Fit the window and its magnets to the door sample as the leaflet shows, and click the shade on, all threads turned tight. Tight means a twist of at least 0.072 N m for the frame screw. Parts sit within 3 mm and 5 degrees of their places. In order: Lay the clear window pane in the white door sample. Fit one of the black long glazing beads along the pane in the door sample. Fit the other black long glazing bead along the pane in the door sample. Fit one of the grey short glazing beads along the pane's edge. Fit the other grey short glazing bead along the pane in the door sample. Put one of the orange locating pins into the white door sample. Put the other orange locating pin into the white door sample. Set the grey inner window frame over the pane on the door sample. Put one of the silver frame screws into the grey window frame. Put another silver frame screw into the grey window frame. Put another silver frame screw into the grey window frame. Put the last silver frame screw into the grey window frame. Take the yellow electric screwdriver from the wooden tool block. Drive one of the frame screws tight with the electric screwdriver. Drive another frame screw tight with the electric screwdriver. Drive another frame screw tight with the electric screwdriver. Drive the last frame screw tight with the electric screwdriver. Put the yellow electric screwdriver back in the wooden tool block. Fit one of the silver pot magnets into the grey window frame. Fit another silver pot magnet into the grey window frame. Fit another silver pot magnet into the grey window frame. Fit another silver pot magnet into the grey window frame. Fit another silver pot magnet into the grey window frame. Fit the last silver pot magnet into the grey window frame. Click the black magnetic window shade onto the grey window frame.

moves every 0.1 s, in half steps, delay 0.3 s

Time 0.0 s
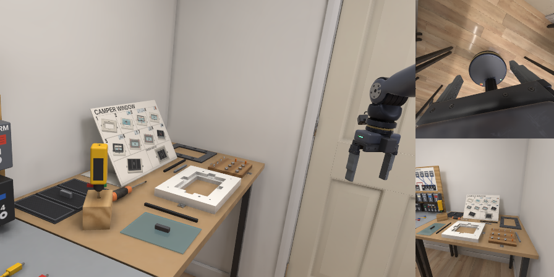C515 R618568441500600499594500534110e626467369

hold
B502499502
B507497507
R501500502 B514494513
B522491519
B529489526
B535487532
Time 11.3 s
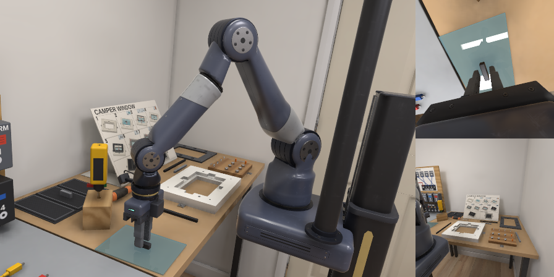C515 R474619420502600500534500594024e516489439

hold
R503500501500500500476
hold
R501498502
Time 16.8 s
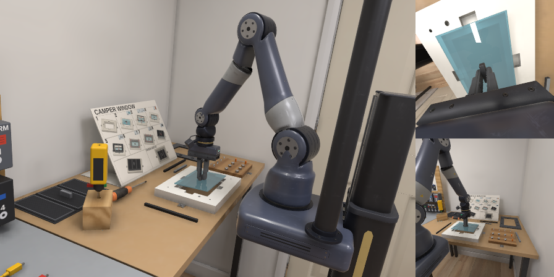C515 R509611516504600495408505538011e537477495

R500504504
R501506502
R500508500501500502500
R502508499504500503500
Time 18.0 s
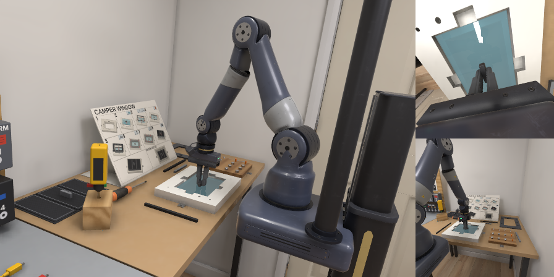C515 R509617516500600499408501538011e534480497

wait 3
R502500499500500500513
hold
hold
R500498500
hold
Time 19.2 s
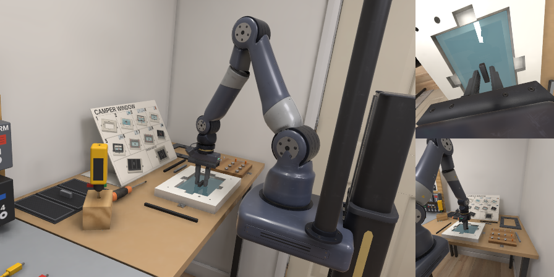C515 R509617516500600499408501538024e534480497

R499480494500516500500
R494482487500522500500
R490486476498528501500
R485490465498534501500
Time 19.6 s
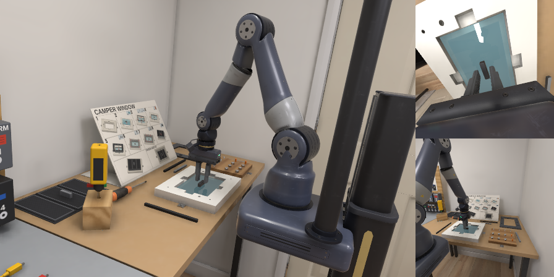C515 R509613516501600499409501542023e537477495

R483494457500536500500
R481496453500536500500
R481498452500538500500
R481498452500538500500
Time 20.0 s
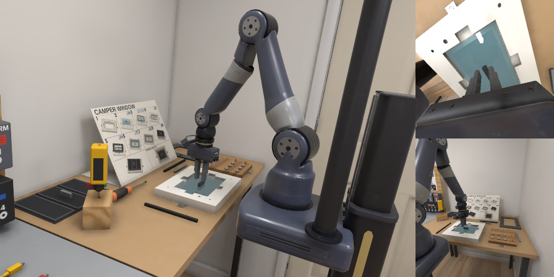C515 R506610510500600499422501562020e537475489

R481498452498538501500
R481498452498538501500
R479500452498538501500
R479500452500536500500
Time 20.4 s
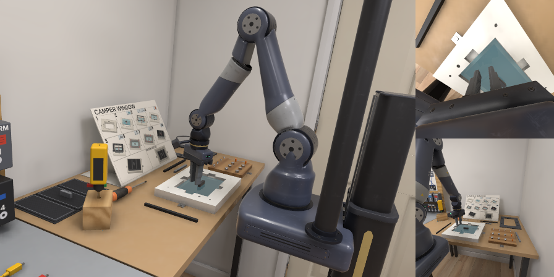C515 R502609501501600500439501580020e535475484

R481500452500536500500
R481500452498538501500
R481500453498538501500
R481500452498538501500
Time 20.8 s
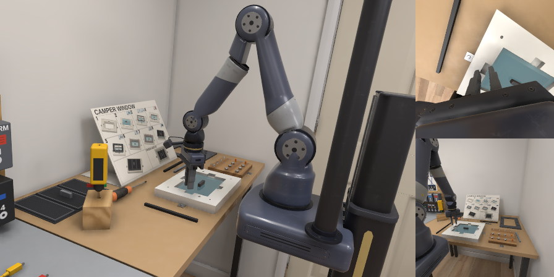C515 R498609490501600500464501593020e533475479

R481500452498536501500
R481502453500536500500
R482504455500538500500
R484506459498538501500
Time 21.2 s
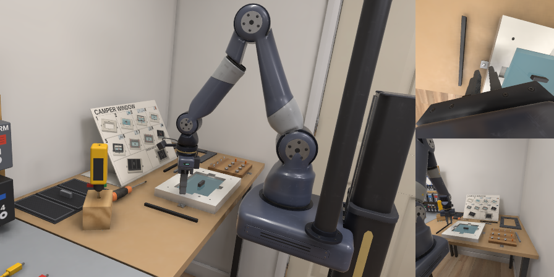C515 R493609480500600499493501600020e531475473

R485510465498534501500
R489514472498530501500
R494514483500522500500
R499512494500512500500
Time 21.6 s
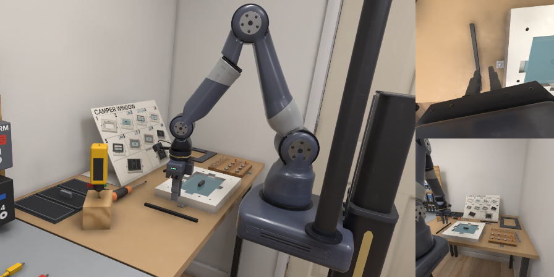C515 R489610470500600500521500598020e528477468

R502508499498506501500
hold
hold
hold
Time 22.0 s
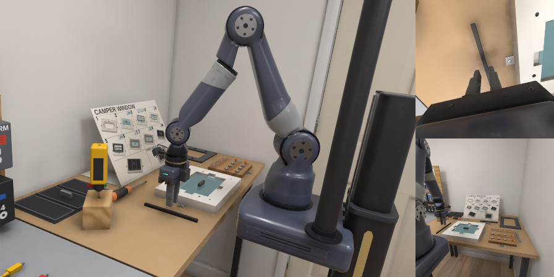C515 R487614466500600500537500593020e524479465

hold
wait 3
R502506504502500499500
R502514504
R502524504
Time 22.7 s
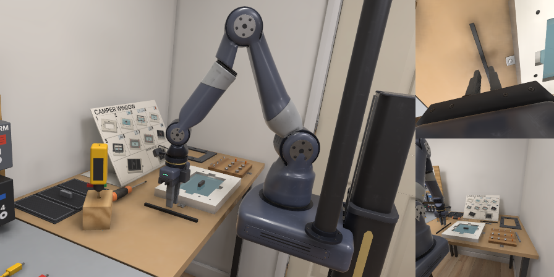C515 R487614466500600499538501593020e524479466

R502528504
R501524502
R500518500
R503510501
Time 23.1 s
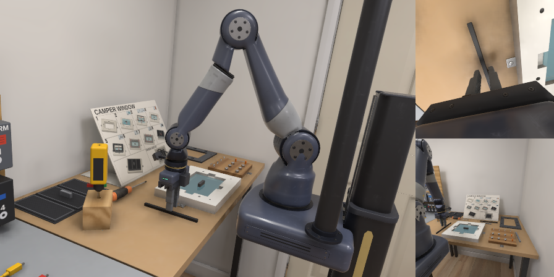C515 R487618466501600500538500593020e521481466

hold
hold
R500498500500500500480
hold
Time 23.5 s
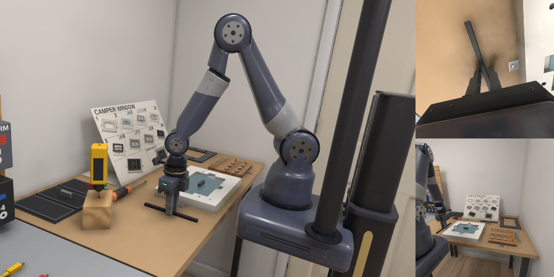C515 R487622466501600500538500592020e517484466

hold
hold
hold
hold
hold
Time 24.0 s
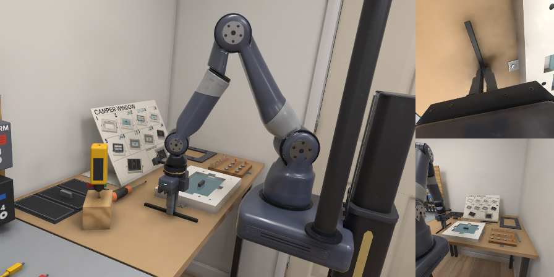C515 R487621466501600500538500593009e517484466

hold
R503488501
R503478501500498500500
R503474501500494500500
R501472502500488500500
R502466504500478500500
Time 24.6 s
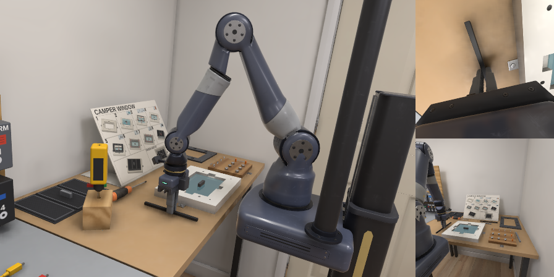C515 R487620466501600500538500593008e518483466

R505462506500470500500
R514466515500468500500
R522476527501466502500
R528484535501464502500
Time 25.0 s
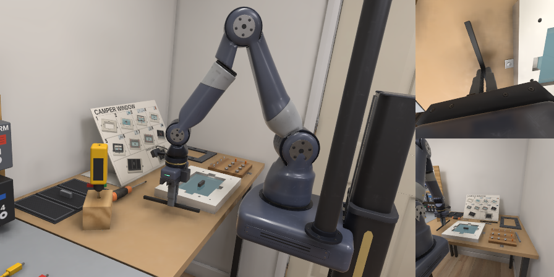C515 R487613467501600500526500597008e523479466

R530490539500464500500
R532494542500464500500
R535496543500464500500
R536498545500464500500
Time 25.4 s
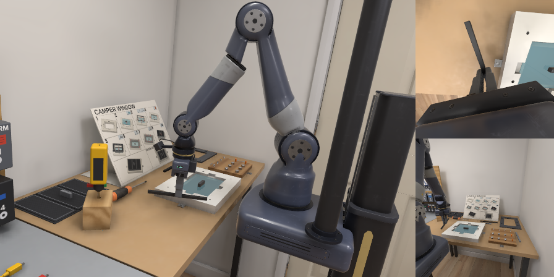C515 R492608472500600500499500600008e531475468

R536498545501464502500
R536498547501464502500
R536500545500464500500
R536500545500464500500
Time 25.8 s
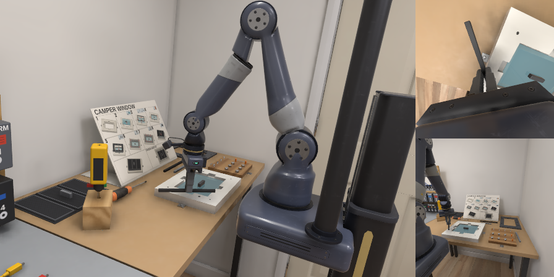C515 R499608482499600499472501596008e535473473

R538498546500462500500
R538498546500464500500
R536500547500464500500
R536502545503464501500
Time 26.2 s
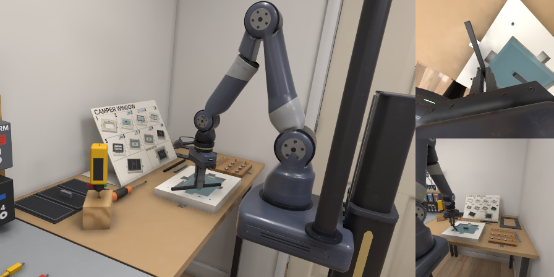C515 R507608492498600498447501585008e539472479

R535502543503464501500
R535502543500462500500
R534504541500464500500
R529510537500468500500
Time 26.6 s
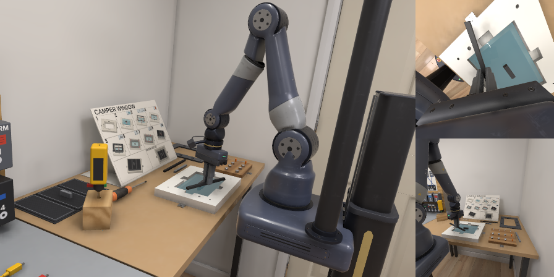C515 R515608501498600497426500567008e543471484

R525512528500470500500
R515512517500478500500
R506510508502488499500
R502506504
